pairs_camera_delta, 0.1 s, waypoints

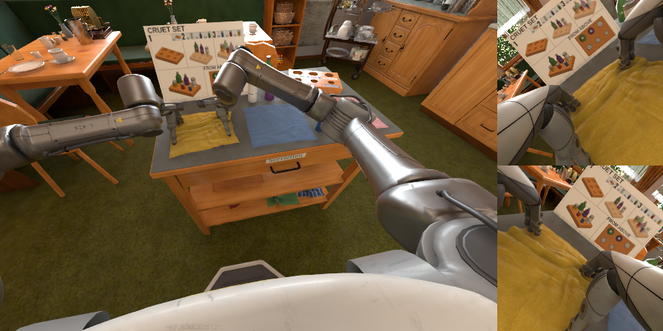R -101 -168 669, 0 62 78, -30 -75 59, 104, tips 9 -10 133, 25 112 135, 6 112 136, -11 113 131. L -274 -136 644, 0 62 78, 15 77 -62, 104, tips 9 10 133, 25 -113 135, 6 -108 136, -12 -113 131. Base. Camera 1253, 0 -62 -79

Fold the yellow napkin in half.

R: position x=+5 y=+0 z=+0 rotation rx=-0.9 ry=+0.5 rz=-0.3 thumb thumb_x=+0 thumb_y=-1 thumb_z=+0 index index_x=+0 index_y=+2 index_z=+0 middle middle_x=+0 middle_y=+1 middle_z=+0 ring ring_x=+0 ring_y=+0 ring_z=+0 | L: position x=+2 y=+7 z=-7 rotation rx=-0.6 ry=-0.6 rz=-0.8 grip=-1 thumb thumb_x=+0 thumb_y=+0 thumb_z=+0 index index_x=+0 index_y=-1 index_z=+0 middle middle_x=+0 middle_y=-4 middle_z=-1 ring ring_x=+0 ring_y=+0 ring_z=+0 | base forward=+0 left=+0 turn_left=+0.0
